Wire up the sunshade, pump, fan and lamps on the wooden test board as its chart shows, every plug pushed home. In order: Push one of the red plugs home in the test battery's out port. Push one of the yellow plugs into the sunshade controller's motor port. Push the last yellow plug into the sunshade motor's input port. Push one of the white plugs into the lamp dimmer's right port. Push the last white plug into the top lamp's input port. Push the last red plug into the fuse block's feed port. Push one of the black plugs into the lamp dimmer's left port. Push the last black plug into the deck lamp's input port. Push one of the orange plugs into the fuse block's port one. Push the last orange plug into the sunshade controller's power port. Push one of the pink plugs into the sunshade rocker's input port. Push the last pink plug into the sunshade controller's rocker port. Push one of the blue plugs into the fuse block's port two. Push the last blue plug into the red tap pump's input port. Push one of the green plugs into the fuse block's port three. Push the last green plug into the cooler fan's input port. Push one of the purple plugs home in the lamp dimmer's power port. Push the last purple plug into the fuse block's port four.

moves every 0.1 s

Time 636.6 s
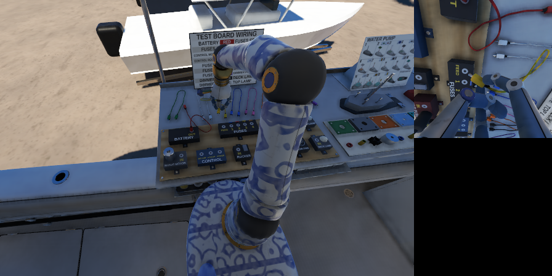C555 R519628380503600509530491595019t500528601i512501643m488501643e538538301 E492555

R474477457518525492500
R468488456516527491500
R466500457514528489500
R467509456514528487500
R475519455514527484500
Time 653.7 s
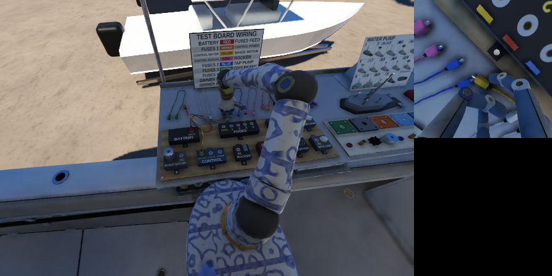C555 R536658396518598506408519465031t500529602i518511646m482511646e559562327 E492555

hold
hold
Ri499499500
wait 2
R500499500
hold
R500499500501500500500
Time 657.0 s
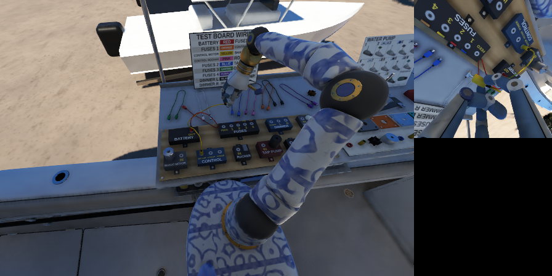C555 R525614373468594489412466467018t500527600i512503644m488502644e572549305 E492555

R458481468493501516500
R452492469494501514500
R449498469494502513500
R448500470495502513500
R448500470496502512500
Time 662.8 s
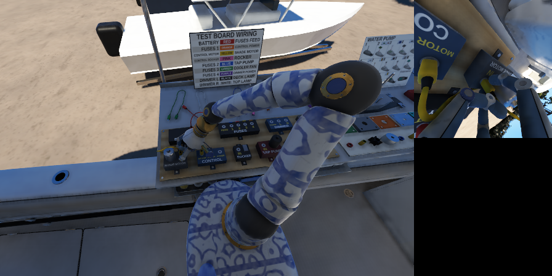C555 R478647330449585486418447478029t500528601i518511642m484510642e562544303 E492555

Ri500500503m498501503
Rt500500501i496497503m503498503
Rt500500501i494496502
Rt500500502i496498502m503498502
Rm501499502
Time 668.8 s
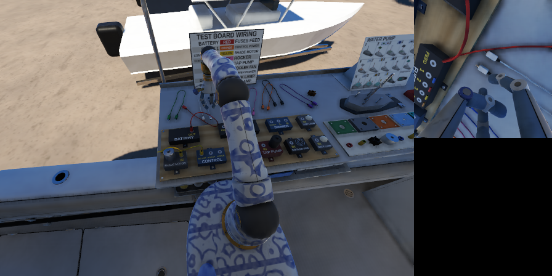C555 R510645400505597475482526595029t500528602i517510647m483510646e521573336 E492555

R501515497497500499500
R501529494494500499500
R501531494494501499500
R501524494496501499500
R501513496498500499500
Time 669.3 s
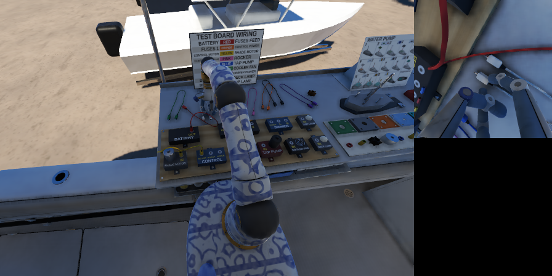C555 R510656397506594467483533593029t500528602i517510647m483510646e521580340 E492555

R500504499499500500500
hold
hold
Ri492495500m508495500
Ri483490490m517490490
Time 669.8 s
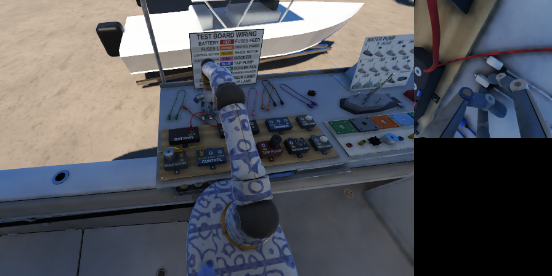C555 R510657397506594466483534592027t500528602i516509647m484509647e521580340 E492555

Ri483490490m517490490
Ri482492489m518492489
Ri480496489m520497489
Ri479499488m522500488
hold
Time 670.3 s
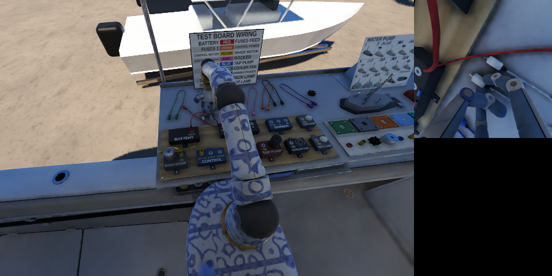C555 R510657397506594466483534592019t500528602i512501644m488501644e521580340 E492555

Rt500500499
hold
hold
hold
R503487499501499500500
R506472499502497500500
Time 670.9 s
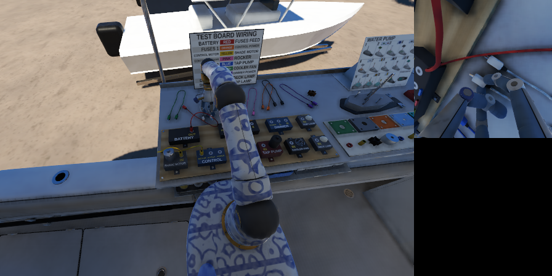C555 R511656397506594467483534593019t500528601i513502644m489502643e521579339 E492555

R508458499503496501500
R510450498503496501500
R511445498503496501500
R513442498504495501500
R517443497505495501500
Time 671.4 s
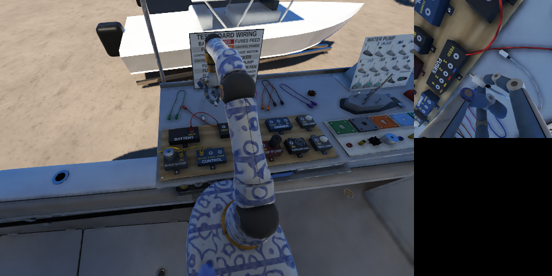C555 R515632396507596473476528593019t500528601i513502644m489502643e524565332 E492555

R523446496505494501500
R534456495507493502500
R546469493509493503500
R555483491509493504500
R559493492509493504500
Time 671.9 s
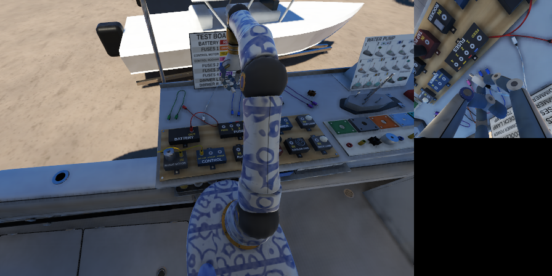C555 R537608393504599489462511592019t500528601i513502644m489502643e535549319 E492555

R560498493510494504500
R560499492510494504500
R560500491510493505500
R560501492510493505500
R560501492510494505500
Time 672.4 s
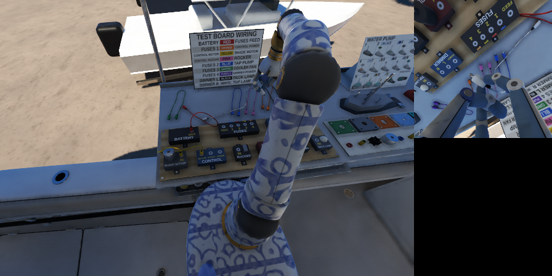C555 R569608389495600508451491586019t500528601i513502644m489502643e548542306 E492555

R560503492511494506500
R558511492514494509500
R555521492517494511500
R547535493521496515500
R537546494524497518500
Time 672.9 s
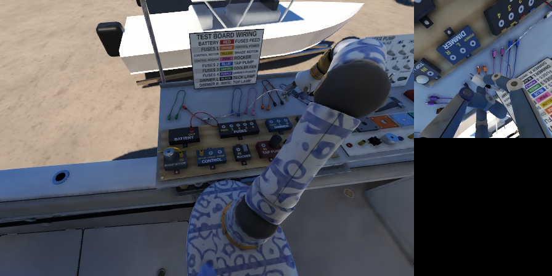C555 R598618385475591534447458573019t500528601i513502644m489502643e566544300 E492555

R527549495524498517500
R519546496522499516500
R512539497517500514500
R508529499513500510500
R503516500508500505500
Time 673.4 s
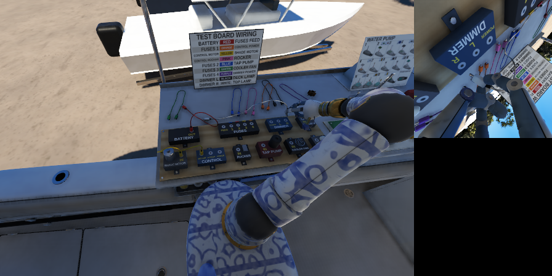C555 R608639384454564561461423551019t500528601i513502644m489502643e588556296 E492555

R500505500503500502500
hold
R500500500
hold
hold
hold
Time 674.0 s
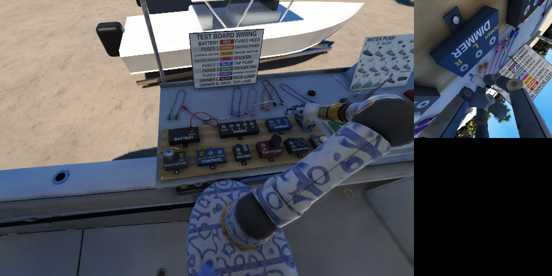C555 R608640384452562563462421549019t500528602i513502644m489502643e590558295 E492555

hold
R499506497500500501500
R499512496500499501500
R499511497
R500507499
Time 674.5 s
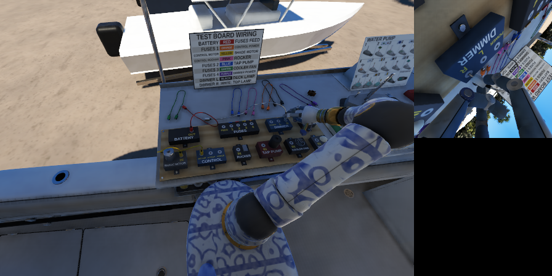C555 R608644382451561562462421548019t500528601i513502644m489503643e592559296 E492555

R501504499
R502502497
R504501495
R505500493499500500500
R506500493496500498500
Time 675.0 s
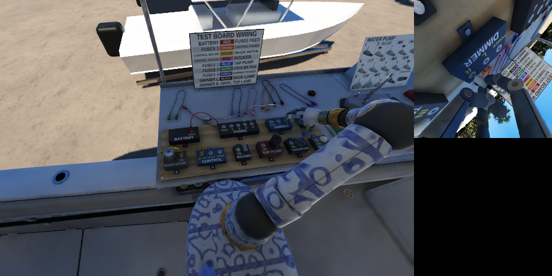C555 R609645380451562562462421549020t500528602i513504644m489505644e592560295 E492555

R505501494493500495500
R503500497490500491500
R501500499487500489500
R499499501485500488500
R499499501486500489500
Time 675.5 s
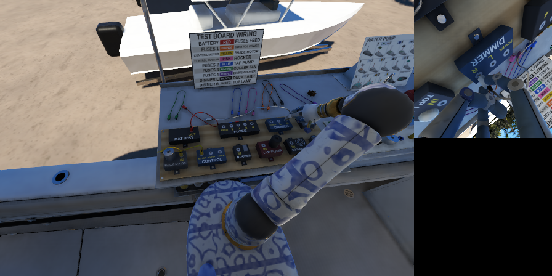C555 R611645379464581546450441564020t500528601i513504644m489506644e584555299 E492555

R499499501491500493500
hold
R501500500499500499500
hold
hold
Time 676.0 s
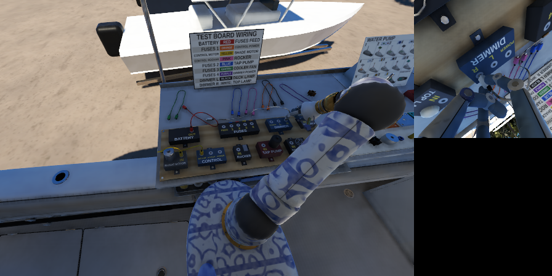C555 R611645379467585542448447567020t500528601i513504644m489507644e581553302 E492555

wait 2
R501502500
R501504501
R501506501
R500507501
R500508500
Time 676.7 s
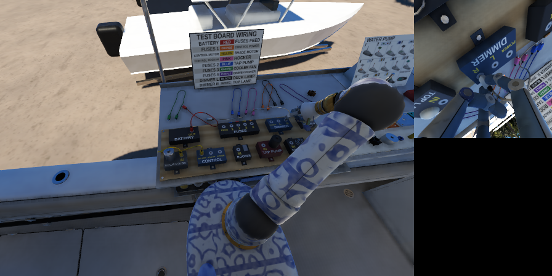C555 R611645379467584542448446567020t500528601i513505644m490507644e581554302 E492555

R500509500
R500510501
R500511501
R500509501
R500510501
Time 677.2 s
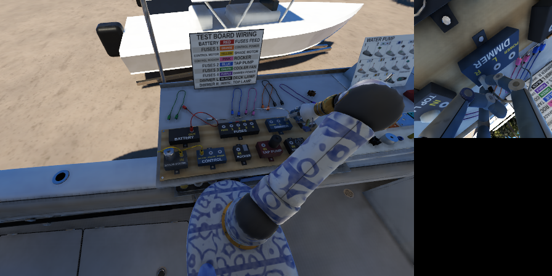C555 R611647379467584543448446567021t500528601i513505644m490508643e582555303 E492555

hold
R499509501
hold
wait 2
Rt500500501i508505499m492505499
hold
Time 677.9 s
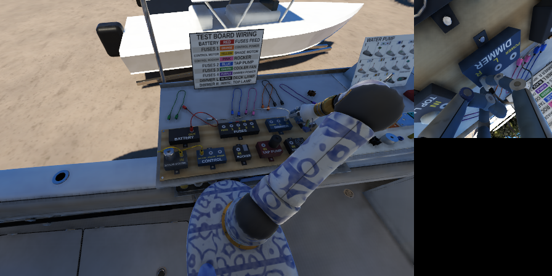C555 R611648379467584542448446567024t500528602i515507642m487511642e582555303 E492555

Ri508504498m492504498
Rt500500498i507504500m493503500
Ri500501503m498499503
Ri496499503m503496503
Ri494498502
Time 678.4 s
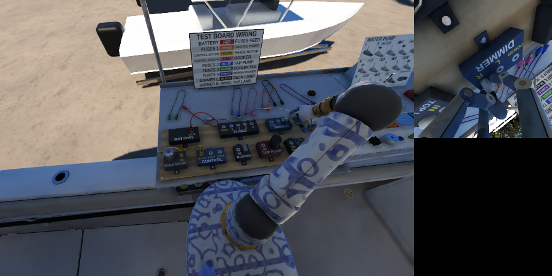C555 R611650379467585542448447567032t500528600i520510645m482512644e582555303 E492555

Rt500500501i496499502m503497502
hold
Rt500500502
Rm500500501
hold
R500498500
R501487497500501500500
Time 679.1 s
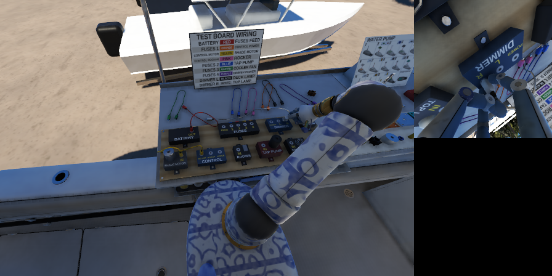C555 R611649379467585542448447567029t500528602i517510646m483510647e582555303 E492555

R501473493499503499500
R493461489495510497500
R482454488492518495500
R469454489489524494500
R461459491486529494500
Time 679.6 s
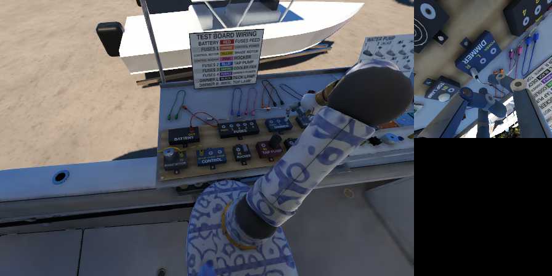C555 R606632374480589540460455580028t500528602i517510646m483510647e564540295 E492555

R455469496485531496500
R451479501486531498500
R447489505486532500500
R445494508486532501500
R444497509487532502500
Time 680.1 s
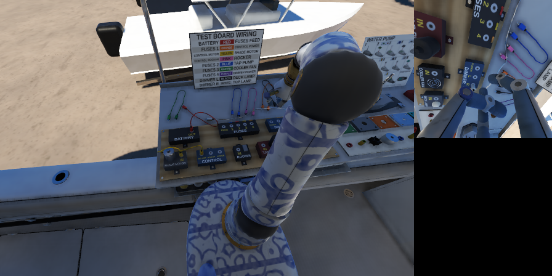C555 R578619374503598518519482597029t500528602i517510646m483510647e545535292 E492555

R444499510488532504500
R444500510488532506500
R445500510489532507500
R447500510491532508500
R447501509492533509500
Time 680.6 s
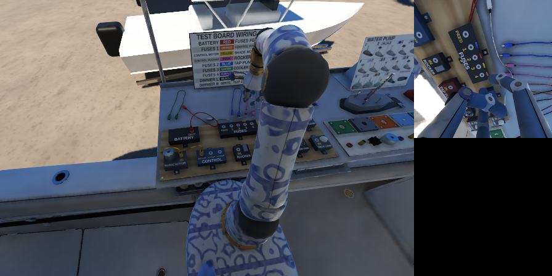C555 R548618380497600497571504570029t500528602i517510646m483510647e537539303 E492555

R448506511492533511500
R450513513493531512500
R456525516495529512500
R462537517497527512500
R472543517499521510500
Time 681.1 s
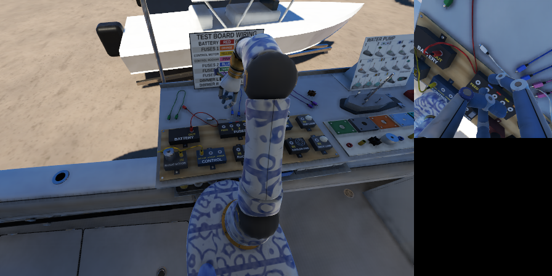C555 R522629387474596494594526520028t500528602i517510646m484510647e533546314 E492555

R481543515500516508500
R488536512500511506500
R493527509501508505500
R497515505
R500504501501502501500
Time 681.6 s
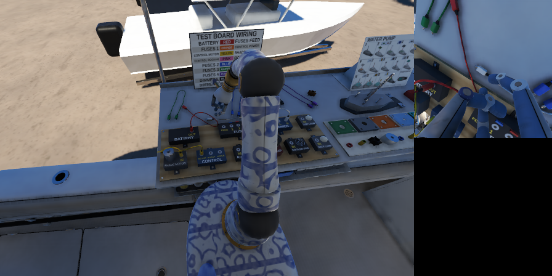C555 R515645393464593499593536502028t500528602i517510646m484510647e532552321 E492555

hold
hold
hold
R495514499501500503500
R490528497501500506500
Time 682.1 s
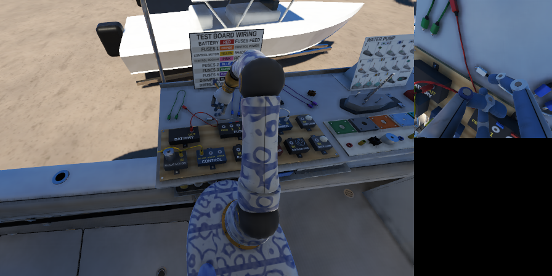C555 R514648393462593500593538501029t500528602i517510646m484510647e533552322 E492555

R490530496500501506500
R492522497500501504500
R496512498500500502500
hold
hold
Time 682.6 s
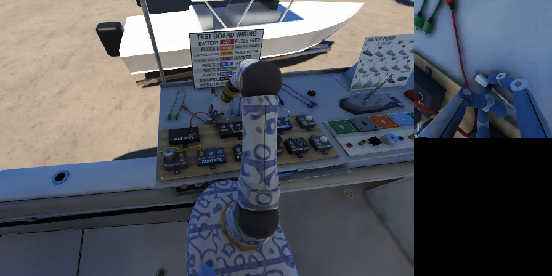C555 R511658392457590500590543501029t500528602i517510646m484510647e534556325 E492555

hold
Ri492495500m508495500
Ri483490490m517490490
Ri483490490m517490490
Ri482492489m518491489
Ri480497489m519496489
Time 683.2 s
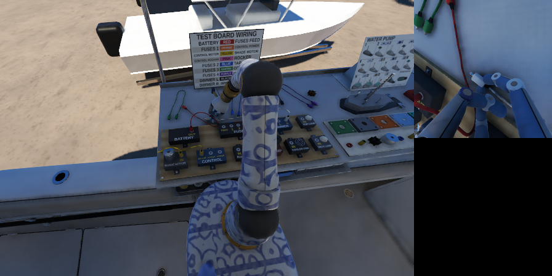C555 R511657392457590500590543501019t500528602i512501644m488502644e534555325 E492555

Ri479500489m521499489
hold
Rt500500499
Rt500500498
hold
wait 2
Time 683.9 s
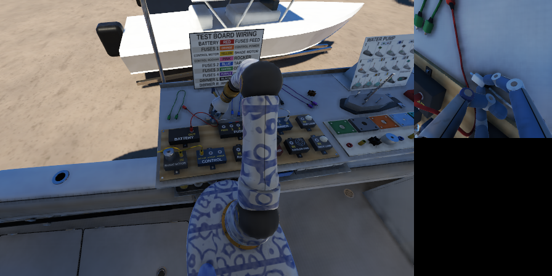C555 R511657392457590500590543501019t500528600i512502644m488502644e534555325 E492555

R502487500500496498500
R505473500500492496500
R508460499501489494500
R510451499501487492500
R511445499502485491500
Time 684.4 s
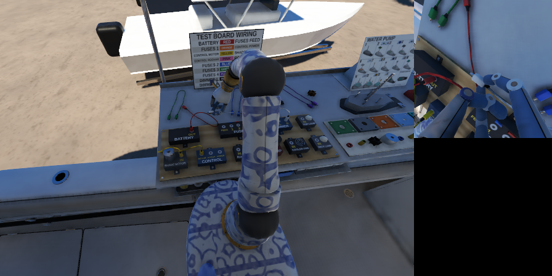C555 R514641392465594495592535515019t500528601i512502644m488502644e532551320 E492555

R511443499502484490500
R515442499503483490500
R519445498503481489500
R529453497505477488500
R540464497507473488500
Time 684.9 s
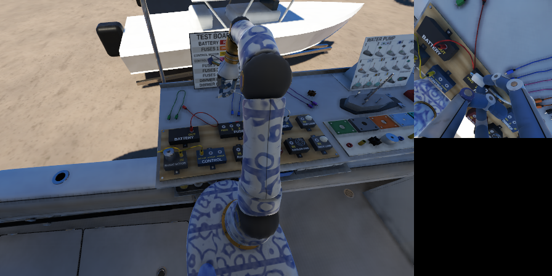C555 R525612390486599493586515549019t500528600i512502644m488502644e532545313 E492555

R550478497508470489500
R555490496509469490500
R558497496510470491500
R559500495511470492500
R560501495512470493500
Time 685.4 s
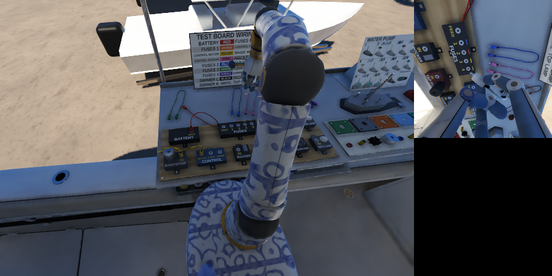C555 R554607388503600509547491588019t500528601i512502644m488502644e539539303 E492555

R560500496512471495500
R560500496513471496500
R560501497513471498500
R560501497513471499500
R562502498513471501500
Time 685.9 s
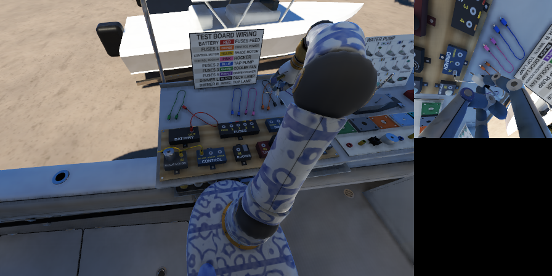C555 R587607386497595532494467594019t500528600i512502644m488502644e550537295 E492555

R562503498514471502500
R561507498514471504500
R557516499513471505500
R553527500512473506500
R544539501511477507500
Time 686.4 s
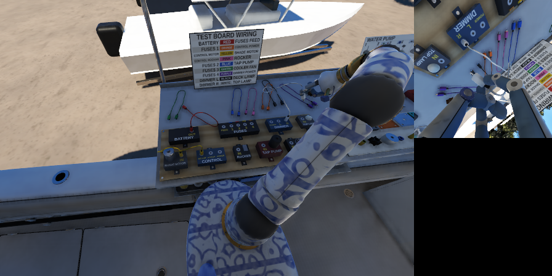C555 R618614385469584545453445569019t500528601i512502644m488502644e579552302 E492555

R533548501509480507500
R524549501507484506500
R518545501506488505500
R513537500505491504500
R510528500503494503500
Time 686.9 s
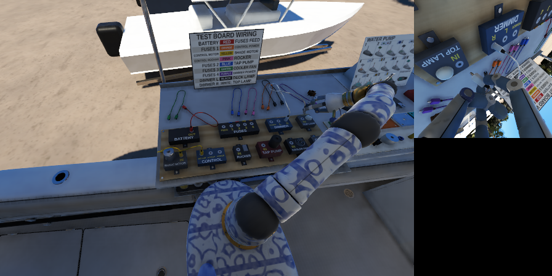C555 R630637385447574542443432546019t500528600i512502644m488502644e600582308 E492555

R505515501501497502500
hold
hold
hold
hold
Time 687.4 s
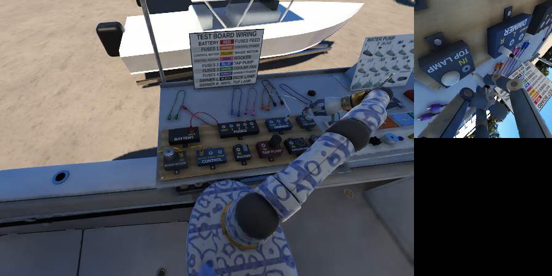C555 R631641386445572542443431544019t500528601i512502644m488502644e602589310 E492555

hold
hold
hold
hold
hold
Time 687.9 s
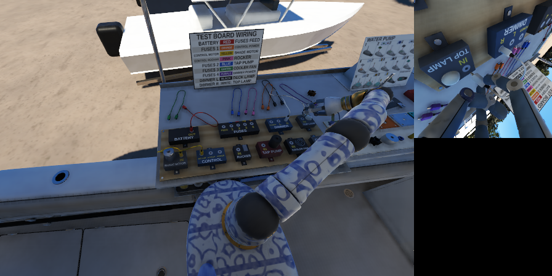C555 R631641386445572542443431544019t500528600i512502644m488502644e602589310 E492555

R501504498501500500500
R501509497
R501510498
R500507499500501499500
R501504499
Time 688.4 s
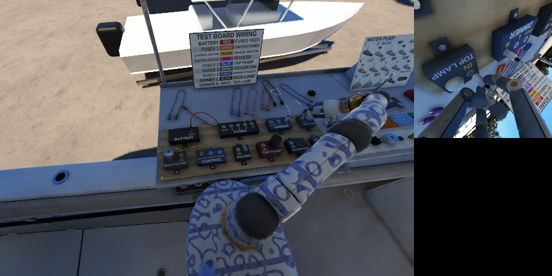C555 R632645385445572543443431544019t500528601i512502644m488502644e602588309 E492555

R502501498
R505501497498500499500
R506500495496500496500
R506500495495500493500
R505500496493500491500
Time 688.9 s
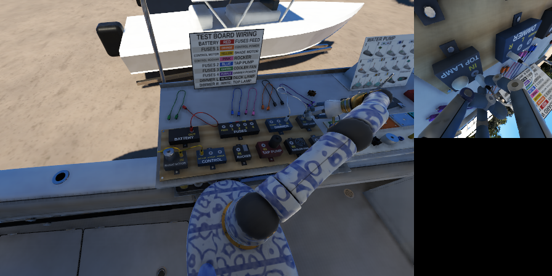C555 R634645383450577540439436547020t500528600i512505644m488505645e601587309 E492555

R504500498493500491500
R501500500494500492500
hold
hold
hold
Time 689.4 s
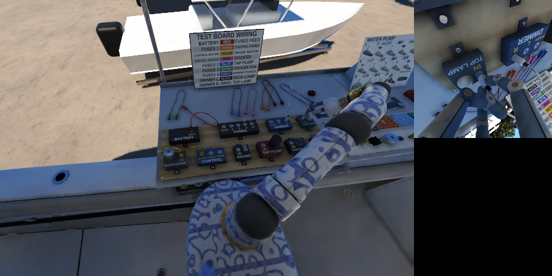C555 R635645382458584533433446552020t500528601i512505644m488505645e598583311 E492555

hold
hold
hold
hold
hold
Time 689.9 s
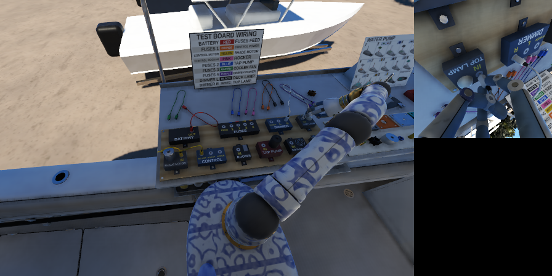C555 R635645382458584533433446552020t500528600i512505644m488505645e598583311 E492555

R499503500
R498505501
R499506501
R499508500
R499509500
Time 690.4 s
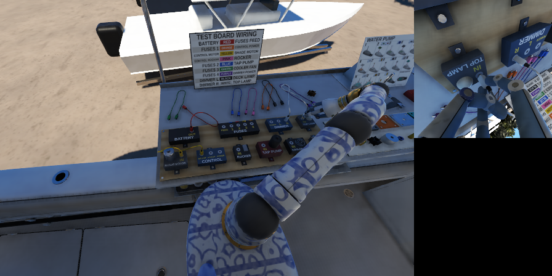C555 R635646383458584534433446551020t500528601i511506644m488506645e598582311 E492555

R500510500
R500511501
R499512501
R499510501
R499512501
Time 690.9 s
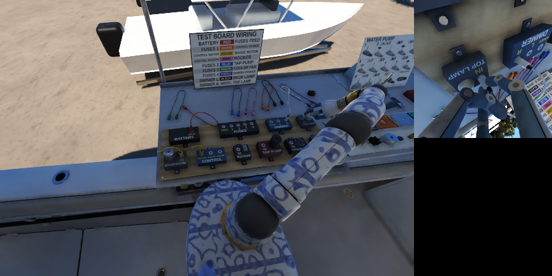C555 R635647383458584534433446551021t500528600i511507644m488507644e599583311 E492555

hold
R498509502
hold
hold
hold
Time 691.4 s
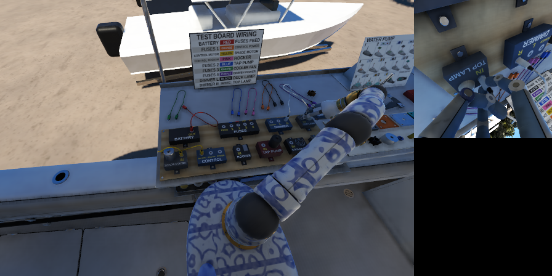C555 R635648383458584534433446551021t500528601i511507643m488507644e599583311 E492555

hold
hold
hold
hold
Rt500500501i504503499m496503500
Ri508505499m492505499
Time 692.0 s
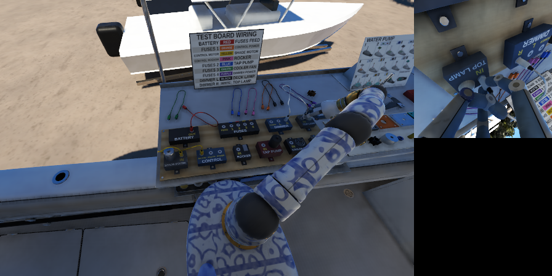C555 R635648383458584534433446551022t500528601i512507643m487507644e599583311 E492555

Ri508504498
Rt500500501i509504498m492504499
Ri503501502m499501501
R500500500i498499503m502499503
Ri494497503m505498503
